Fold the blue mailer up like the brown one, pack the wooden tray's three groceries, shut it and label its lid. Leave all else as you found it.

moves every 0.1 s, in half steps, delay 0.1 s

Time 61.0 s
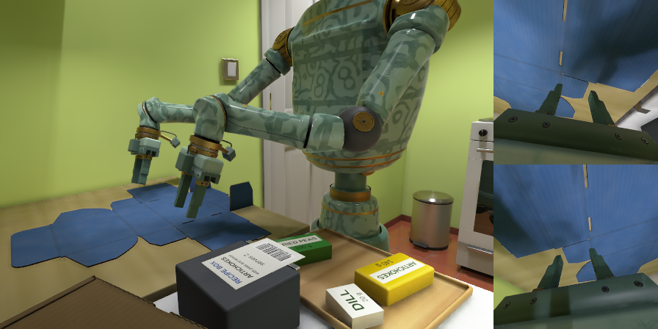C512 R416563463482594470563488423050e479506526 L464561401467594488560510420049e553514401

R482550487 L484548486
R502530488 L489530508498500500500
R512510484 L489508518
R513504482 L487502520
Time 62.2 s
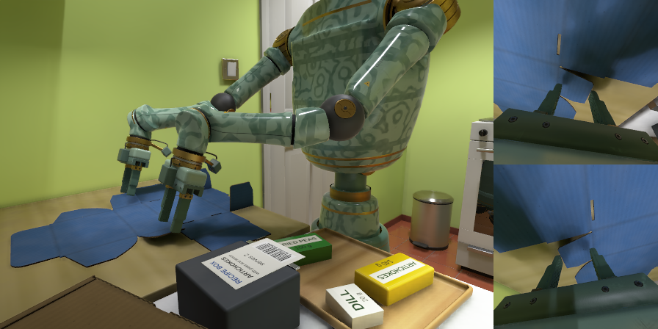C512 R414563458480593470563489423052e479505522 L458562400467593487560510421051e548511402

R525464466477494483500 L477462536523506517500
R529472463477494483500 L474470540525506516500
R530480461477494483500 L472478543525506516500
R532488459475494482500 L470484545525506518500
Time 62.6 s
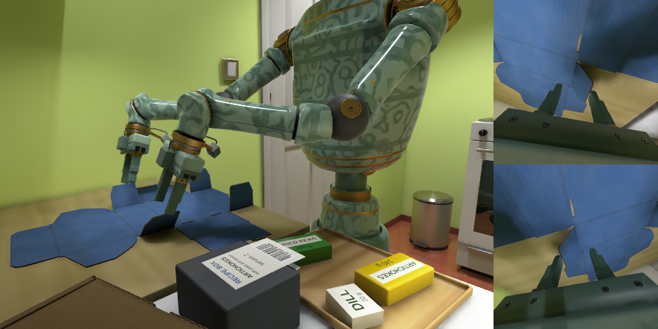C512 R418554453489590459563474427051e479504523 L454553406458591499556525421051e549511401

R532494459475494480500 L470492545525504520500
R532504459479494481500 L470502543523504517500
R530514461484496486500 L474512540516504510500
R529526463 L475524536511502504500
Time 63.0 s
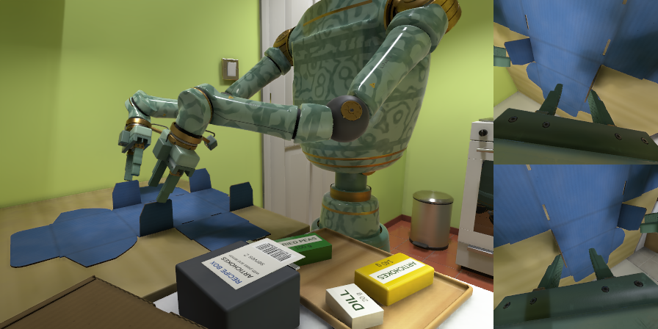C512 R424551445501584446562457434049e480505521 L448550414447584513549543424049e548511403

R524536470 L479534532
R522530472 L480528527
R519530481 L487530522
R512534488 L492534515
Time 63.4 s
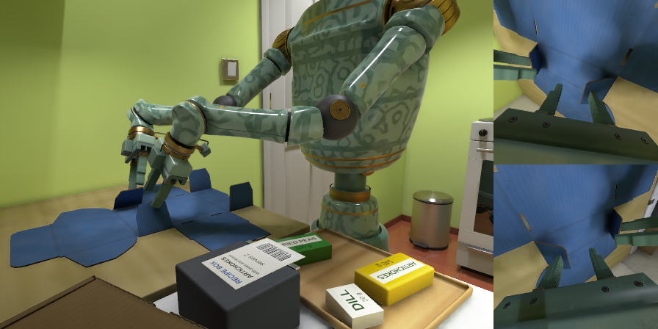C512 R429557439502583444561454435050e482508517 L444556420446583516548546425049e545510408

R507538491 L493536509
R505536495 L497534505
R505528495 L499526504
R502516500 L500516502
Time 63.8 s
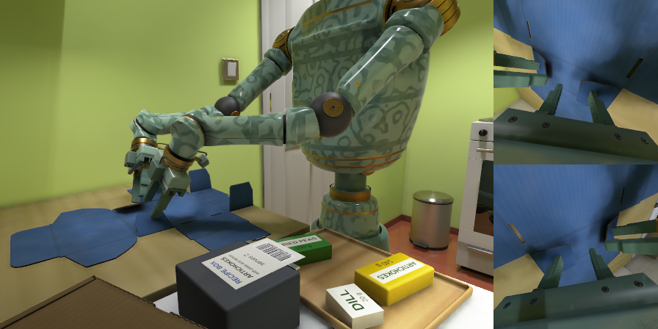C512 R430564437503582443561454436050e484509514 L442563422446583516548546425049e544509410

hold
hold
R504462516504500501500 L516462502495500497500
R507424535509502507500 L535422501491498491500
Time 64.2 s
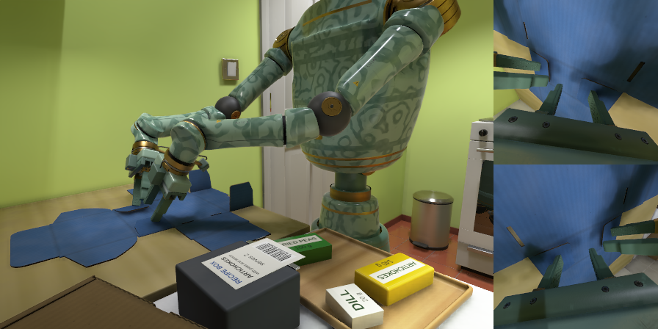C512 R431565437502583444561454435050e484509516 L442564422446583516548545425049e545510409

R508418564512504510500 L562418493488496490500
R505444588514504510500 L586444481486496490500e550532470
R489478603516502512500 L595478461484496488500
R476502605518502511500 L597502449483496484500
